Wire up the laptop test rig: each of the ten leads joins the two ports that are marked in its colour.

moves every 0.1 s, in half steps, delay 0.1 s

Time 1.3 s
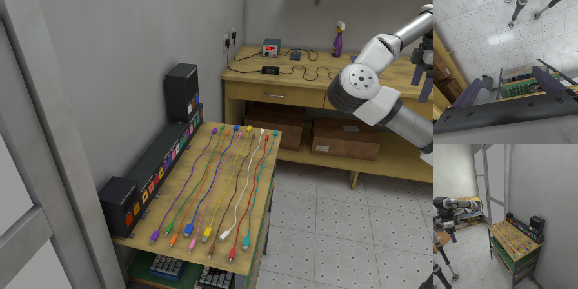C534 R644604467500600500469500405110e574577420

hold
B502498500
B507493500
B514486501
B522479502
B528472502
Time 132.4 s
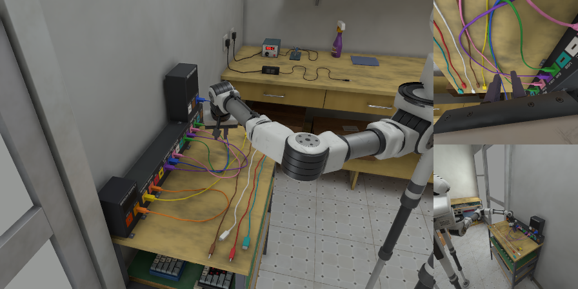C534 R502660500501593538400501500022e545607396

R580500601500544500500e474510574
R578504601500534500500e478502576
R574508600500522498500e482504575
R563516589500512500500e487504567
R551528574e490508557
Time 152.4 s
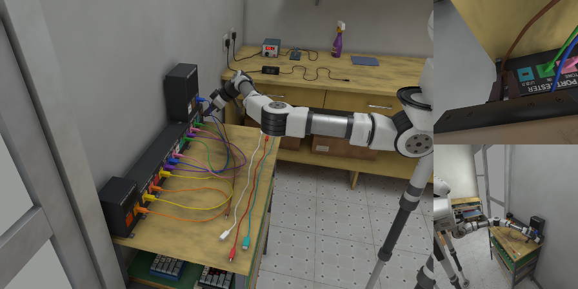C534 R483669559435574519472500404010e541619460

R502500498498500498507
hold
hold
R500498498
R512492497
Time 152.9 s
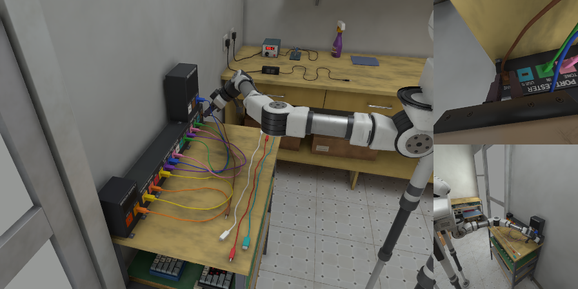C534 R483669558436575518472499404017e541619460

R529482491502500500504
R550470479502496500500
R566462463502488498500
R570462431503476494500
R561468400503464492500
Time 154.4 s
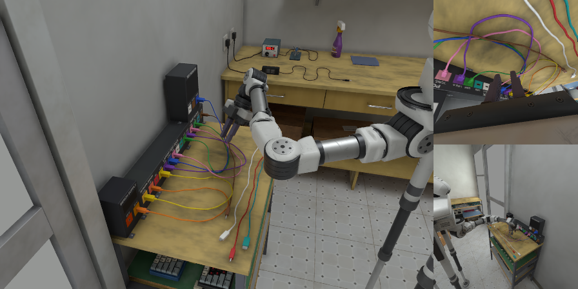C534 R503659487460587471567507426021e539625415

R505502376505446488500
R505502374505448488500
R505502370505452488500
R506502368503456490500
R503504370503466492500
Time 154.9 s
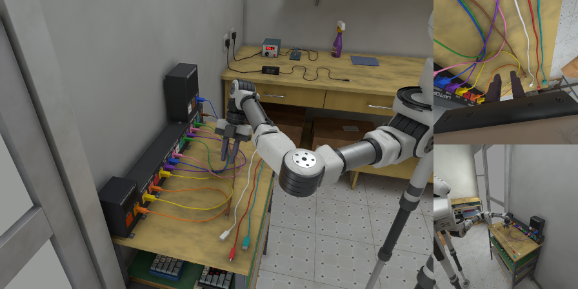C534 R505659452484591462593502464021e547618391

R499508373503478494500
R498518387500488496500
R496526407
R494534445
R494536479
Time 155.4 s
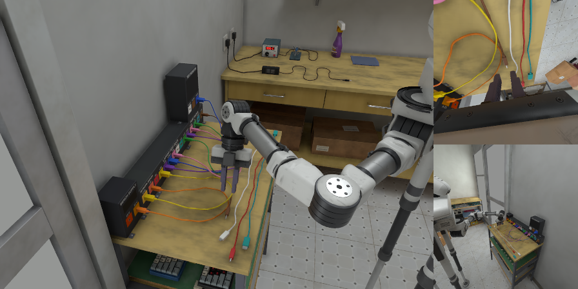C534 R505664427491592462597499475021e558621375

R496524498
Re506356499
Re506352499
Re504352496
Re507304507
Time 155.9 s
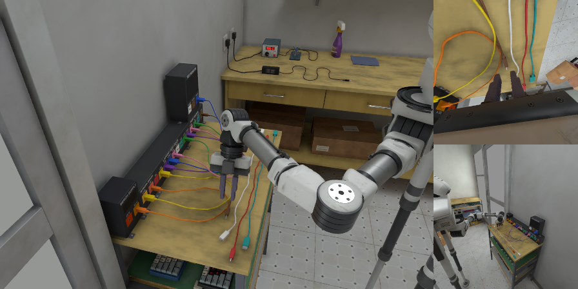C534 R504668427490592462596499474021e559616374

hold
hold
hold
R497508490502500500497
R496516479
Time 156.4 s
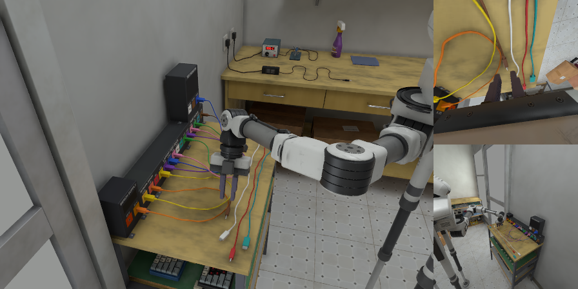C534 R504668425491592462597499475021e561600374

R495524471
R495526471502500500500
R495528473
R496530477500500500500
R497534488e498512500
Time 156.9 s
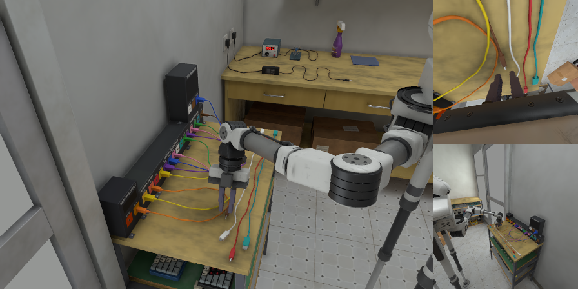C534 R503675418491592463597500475018e564604370

R500534500e496514502
R504524517e491510507
R509510529e484504516
R508500535
R509500533
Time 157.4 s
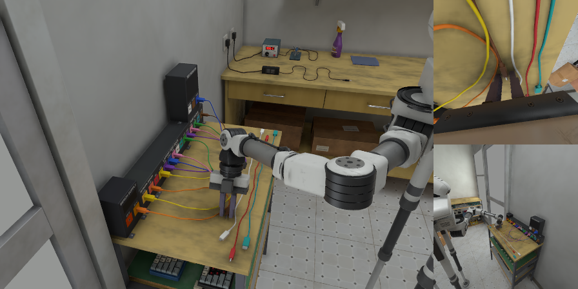C534 R504680422491592463597500475018e562606372

R506500519
hold
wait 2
R500502502500500500482
hold
R500504502
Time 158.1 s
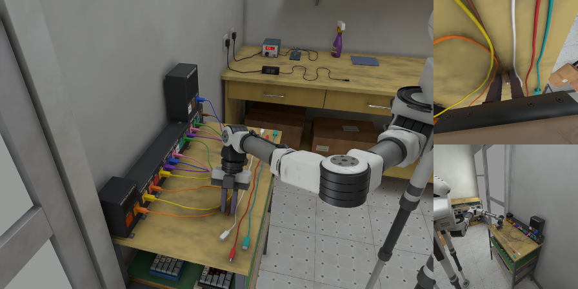C534 R505680425491592462597499475016e560607374

R498504502
hold
hold
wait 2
R502488502
R504468504
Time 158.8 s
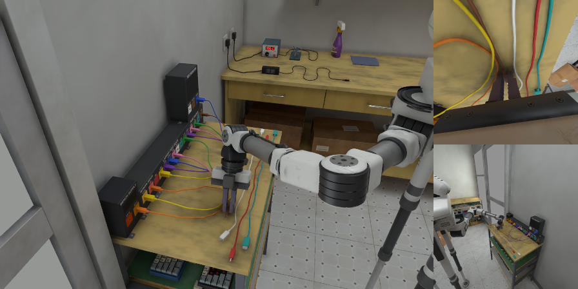C534 R505680426491592463597499475010e559607374

R507442511500502500500e504468502
R514424520498508500500e506454505
R527418545500520500500e503452510
R543422567500530500500e498456518
R553438586500538500500e489464527
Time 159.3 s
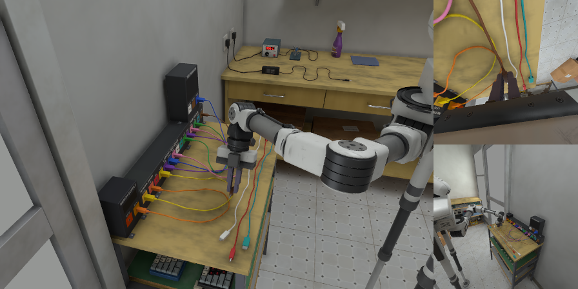C534 R509663433487592464594500465010e561598375

R558456597500542500500e480474536
R558470603500546498500e473482543
R554476604500550498500e471484549
R548480603500550500500
R541482605500550500500
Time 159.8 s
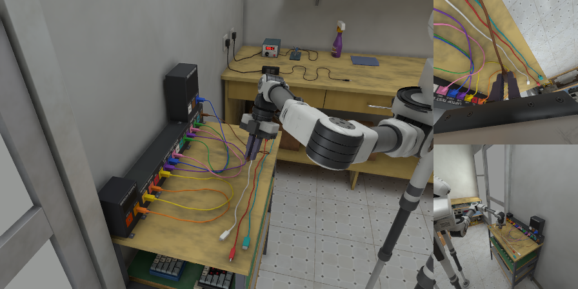C534 R524653459473592472571499430010e555591385

R531482606500550500500
R523482607500550500500e469494569
R509482609500550500500e472490572
R494482612500552500500e474496574
R476484612502552500500e477506570
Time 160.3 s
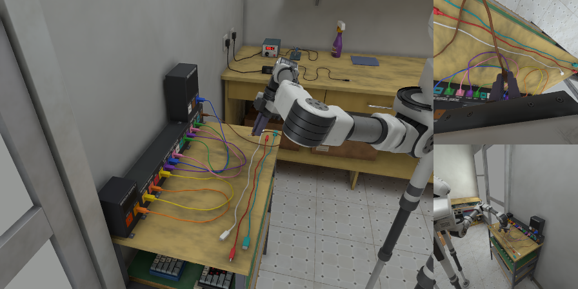C534 R529648487464592486532499405010e547589403

R457486608502550500500e479512564
R435490602502548500500e482516560
R420492594500546500500e484520557
R410494589500542500500e486522559
R407496585502536502500e487524563
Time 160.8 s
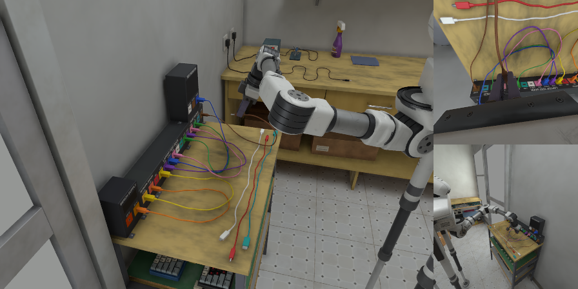C534 R515645515463593503488499401010e541592421

R403498580502524502500e491524569
R402502572502514502500e496518576
R410510557
R418514538
R435512521
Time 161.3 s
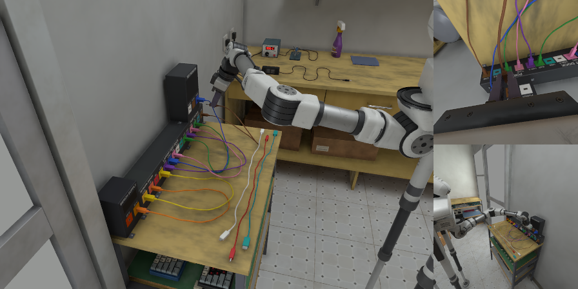C534 R489646535463593510472499404010e539599443

R453506511
R476502503
hold
R498500498500500500500
hold
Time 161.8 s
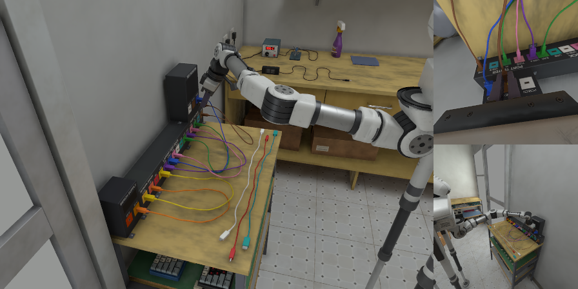C534 R482647536463592510472499404010e539601447

hold
hold
R496500502
R492500501
R490500503
R490500503
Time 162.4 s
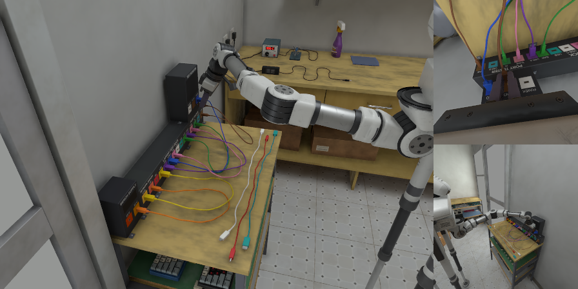C534 R481647537463592510472499404010e539601448

R492500503
R490500501
R490500503
R490500503
R490500503
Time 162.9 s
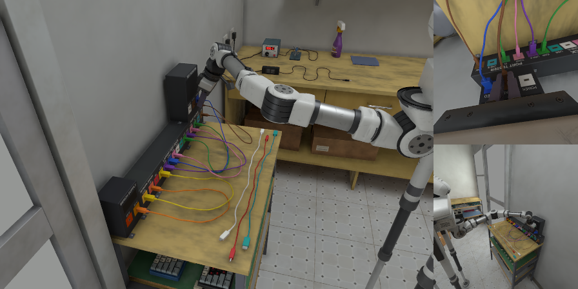C534 R479647537464593510472499404010e540602451

R488500503e501494510
hold
hold
hold
R490500501
R486500503
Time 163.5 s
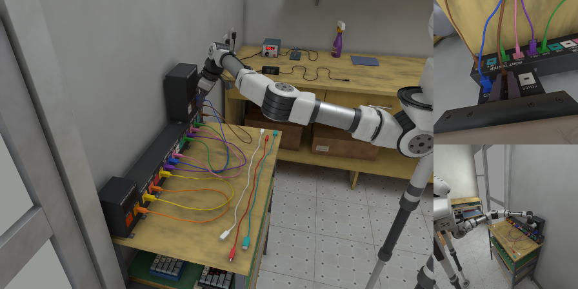C534 R478647538464593510472499404010e540601452

R482500502502500504500
R478500502501498506500
R476498500503498508500
R478498498503498508500
R478498498
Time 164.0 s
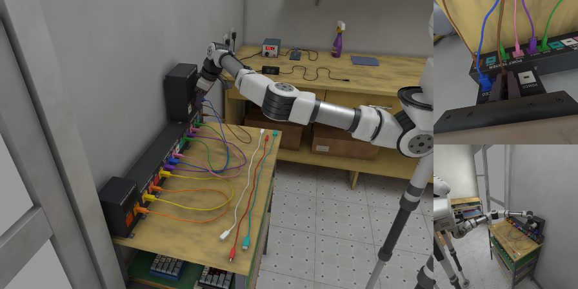C534 R477647538463592510472500404010e540601452

R480498500
R490500499502500504500
R500500500500500502500
R502500498500500500500
hold
R500500498
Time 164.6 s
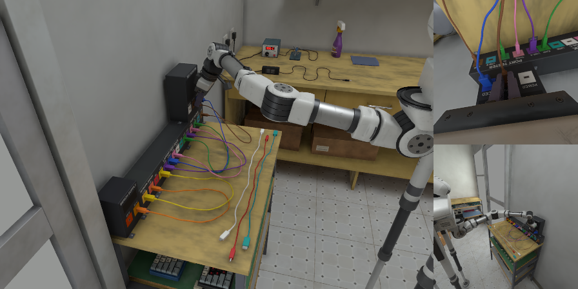C534 R477647538463592511472500404010e540601452

hold
R500500498498500500510
R500500498498500500507
hold
hold
hold
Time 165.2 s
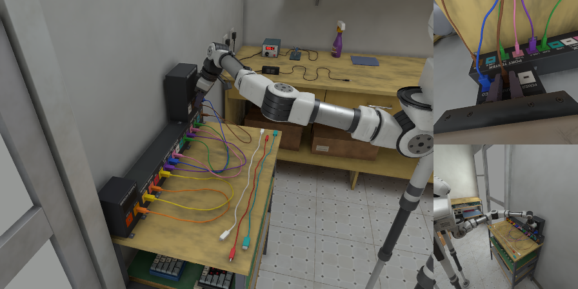C534 R477647538463592510472499404017e540601452

hold
R502498500
R506484501
R512470499502502500507
R534464500502516500500e499476470
R558472500500530500500
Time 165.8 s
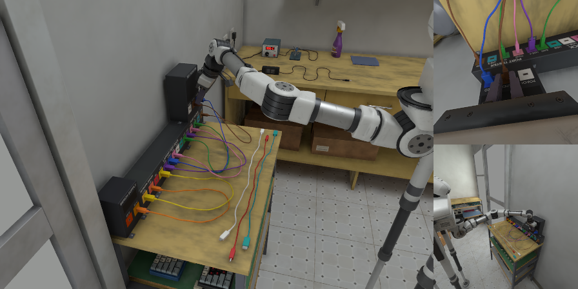C534 R479643538463592511470500405017e540600451

R572490503500542500500
R574506506500550500500
R570518505500554498500
R566520505500554498500e494518459
R562522506500554500500e496518465
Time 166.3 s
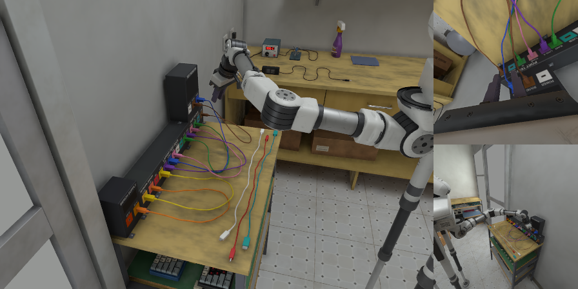C534 R499643539473592527430500429024e538601436

R560522504500554500500e495524473
R560522504500552498500e497526474
R560522504500552498500
R560522504500554500500
R562522502500554500500
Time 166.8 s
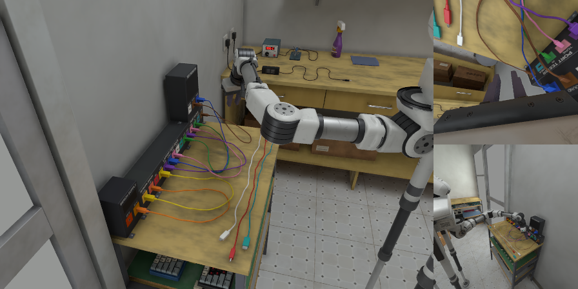C534 R515649540489592537404500471024e537608430

R564524503500552500500e499526492
R568526503500552500500e498526496
R574532502500554500500e498530498
R578536500500550500500e496530500
R578548500500536498500
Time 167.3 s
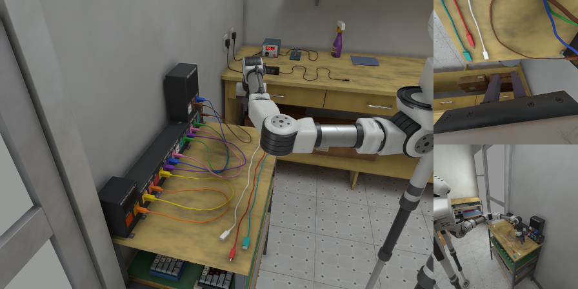C534 R532655540506592538401500515024e537614429

R568556503500522498500
R542552502500510500500
R514542501e500514498
R500524500e500504500
R498508500
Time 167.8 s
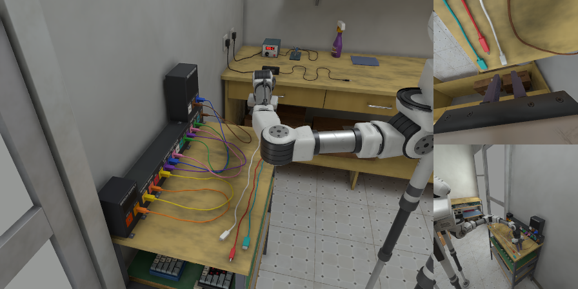C534 R544668541512592537404501529024e537622429

hold
hold
R500512498
R500526496
R501542494
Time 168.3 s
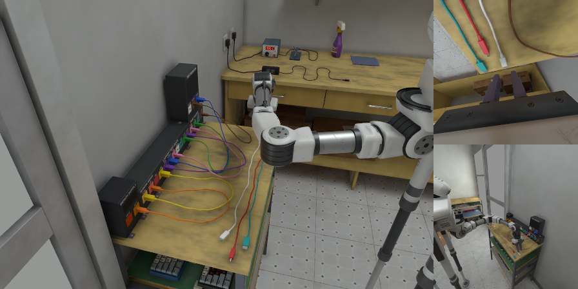C534 R544671540512592537404501529024e537623428

R500550496
R500546496
R500536498
R500520500e502504502
hold
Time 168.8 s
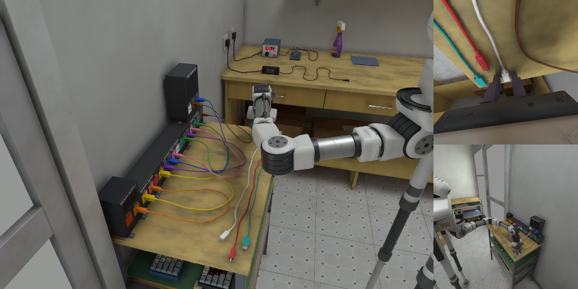C534 R544680539512592537404501529024e538629427

hold
R500502500500500500476
hold
hold
hold
hold
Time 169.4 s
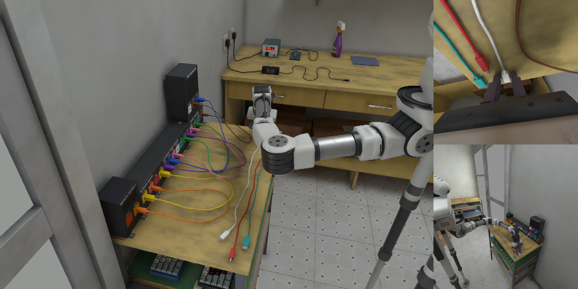C534 R544680539512592537404501529014e538628427

hold
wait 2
R500484500
R498464496500496500500
R495440491500484500500
R485426488500470500500e497454488
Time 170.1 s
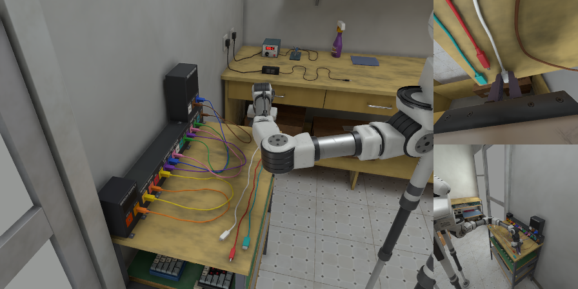C534 R544676539511592537404501526013e538625426

R467424487500458500500e498446482
R455432483500450500500e499452486
R446446482500448498500e502460484
R439456484500446500500e501464490
R437468483500446500500e502464496
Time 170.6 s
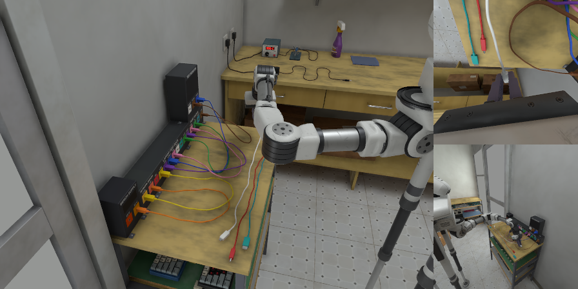C534 R535659535497592539401501490013e537615423

R439474486500446500500
R437480483500446500500
R437476483500448500500
R437480483500448502500
R435482483500446500500e503470514
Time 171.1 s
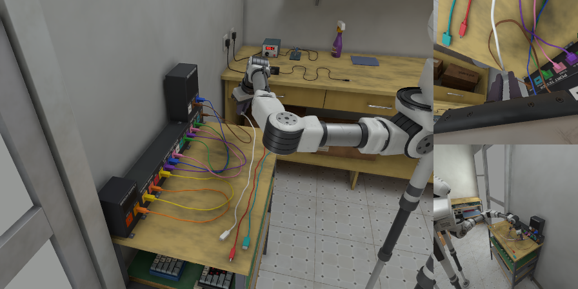C534 R516651530477592531420500439013e538606423

R432482481500446500500
R428480478500446500500
R420478480500446502500
R412480481498450502500
R408492492500464500500e500490540
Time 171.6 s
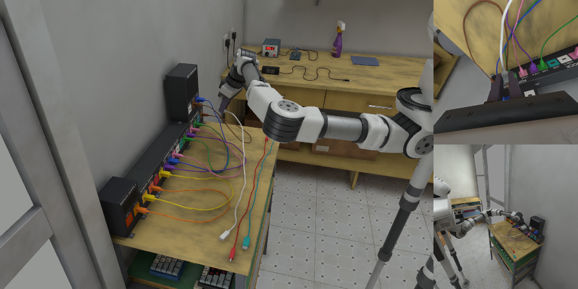C534 R496646525464592516459500409013e538601430

R411504503500480500500
R429508509
R451506511
R475502507
hold
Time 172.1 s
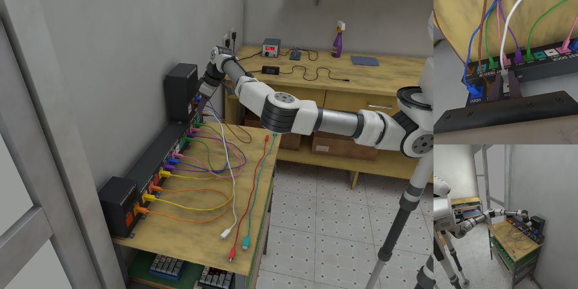C534 R479647526463592510472500404013e538602438

hold
R500500500
hold
R498500502
R494500501
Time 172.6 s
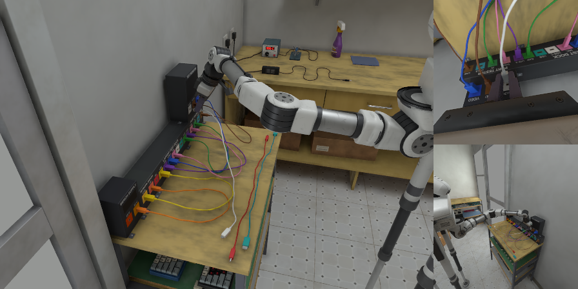C534 R478646526463592510472499404013e538602439

R492500501
R490500503
R490500503
R490500503
R490500503
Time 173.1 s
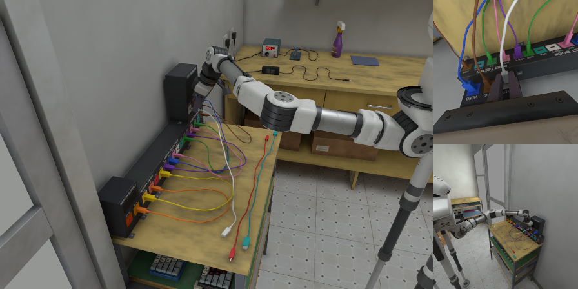C534 R475647527463592510471499404013e538603441

R488500503
hold
R490500503502498504500
hold
hold
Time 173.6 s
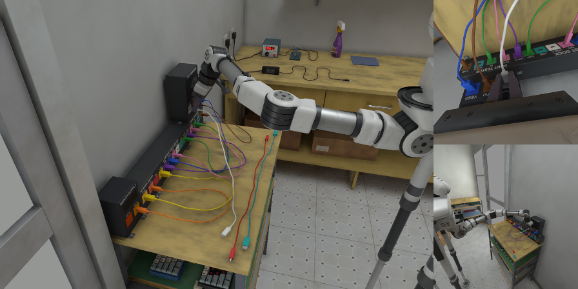C534 R475646527464593510472499404013e538603442

R486500501
R480498500503500506500
R478498500503498508500
R478498500501498508500
R480498500501498508500
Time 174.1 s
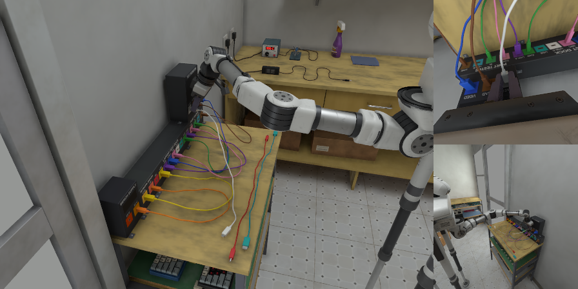C534 R474647528463592510472499404013e538603442

R482498498
R492498499502500504500
R500500498500500500500
R502500498e500492498
R502500498
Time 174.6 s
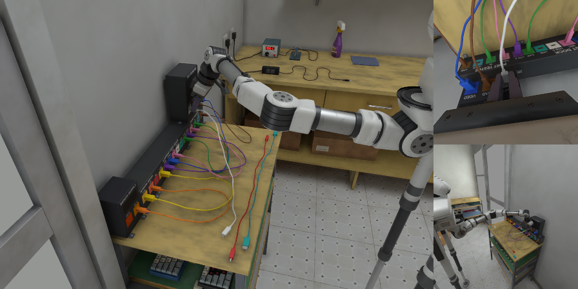C534 R474647528462592511472500404013e538603442

R502500498500500500500
hold
hold
R500500500500500500500
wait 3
R502500500500500500510
R502500500500500500507
